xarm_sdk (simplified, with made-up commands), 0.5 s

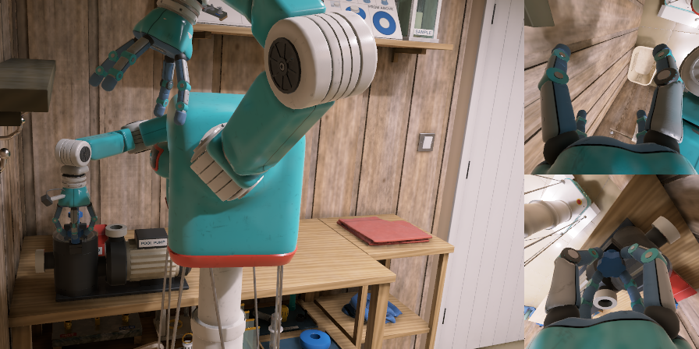R 356 -280 210, -1 0 -100, 9 -100 0, 38, tips 0 -25 123, 26 0 123, 0 26 123, -26 0 123. L 176 329 633, 40 14 -91, -43 -84 -32, 126, tips 0 73 123, 73 0 123, 0 -73 123, -73 0 123. Base. Camera 147 1075 709, -20 -95 -23, -98 19 6
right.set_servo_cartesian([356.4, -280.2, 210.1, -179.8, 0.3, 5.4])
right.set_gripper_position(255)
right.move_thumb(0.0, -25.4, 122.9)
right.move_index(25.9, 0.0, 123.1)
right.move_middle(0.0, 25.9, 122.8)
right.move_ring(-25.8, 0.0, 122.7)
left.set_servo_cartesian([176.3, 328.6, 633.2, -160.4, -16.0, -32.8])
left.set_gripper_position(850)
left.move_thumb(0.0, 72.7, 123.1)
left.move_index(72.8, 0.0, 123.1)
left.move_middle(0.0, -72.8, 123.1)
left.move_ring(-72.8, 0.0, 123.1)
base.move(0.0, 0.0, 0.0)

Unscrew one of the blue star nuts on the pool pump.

right.set_servo_cartesian([357.0, -280.0, 210.0, -179.8, 0.4, 12.0])
right.set_gripper_position(97)
right.move_thumb(0.0, 3.0, 106.1)
right.move_index(-13.9, 0.0, 96.2)
right.move_middle(0.0, -13.2, 96.8)
right.move_ring(13.1, 0.0, 96.8)
left.set_servo_cartesian([176.5, 328.6, 633.3, -160.4, -16.0, -32.8])
